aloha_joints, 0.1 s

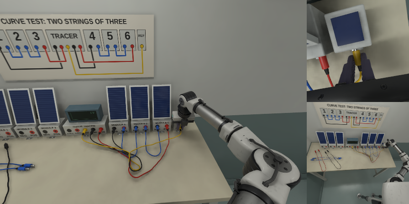R joints 57 93 -88 83 87 -79 23, 859 -153 47, 26 2 -97, 7 -100 -1, 14. Torso joints 644. Base. Head 0 30. Camera 260 0 561, 87 0 -50, 0 -100 0
[1.003, 1.622, -1.529, 1.454, 1.523, -1.375, 0.395, 0.13, 0.644, 0.000, 0.000, 0.000, 0.000, 0.522]

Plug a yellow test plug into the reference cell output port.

[0.982, 1.619, -1.529, 1.423, 1.519, -1.371, 0.382, 0.00, 0.644, 0.000, 0.000, 0.000, 0.002, 0.524]
